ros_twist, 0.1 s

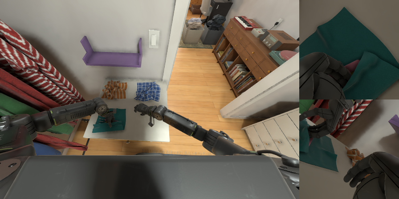R 434 88 887, 16 30 -94, 44 83 34, 30, tips 13 18 105, 18 61 105, 3 61 105, -11 61 103, -23 62 91. L 357 276 862, -66 -6 -75, -74 -6 67, 29, tips 13 -18 104, 17 -60 105, 3 -60 105, -11 -61 102, -23 -63 92. Base. Head 0 57. Camera 131 18 1546, 53 -1 -85, 0 -100 1

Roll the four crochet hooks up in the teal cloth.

right_twist: {linear: {x: 0.000, y: 0.000, z: 0.000}, angular: {x: 0.00, y: 0.00, z: 0.00}}
right_gripper: {position: 0.031}
right_thumb: {thumb_x: 0.000, thumb_y: 0.000, thumb_z: 0.000}
right_index: {index_x: 0.000, index_y: 0.000, index_z: 0.000}
right_middle: {middle_x: 0.000, middle_y: 0.000, middle_z: 0.000}
right_ring: {ring_x: 0.000, ring_y: 0.000, ring_z: 0.000}
right_little: {little_x: 0.000, little_y: 0.000, little_z: 0.000}
left_twist: {linear: {x: 0.005, y: 0.003, z: -0.008}, angular: {x: 0.00, y: 0.00, z: 0.00}}
left_gripper: {position: 0.022}
left_thumb: {thumb_x: 0.000, thumb_y: 0.000, thumb_z: 0.000}
left_index: {index_x: 0.000, index_y: 0.000, index_z: 0.000}
left_middle: {middle_x: 0.000, middle_y: 0.000, middle_z: 0.000}
left_ring: {ring_x: 0.000, ring_y: 0.000, ring_z: 0.000}
left_little: {little_x: 0.000, little_y: 0.000, little_z: 0.000}
cmd_vel: {linear: {x: 0.000, y: 0.000}, angular: {z: 0.00}}
head: {pan: 0.00, tilt: 0.00}
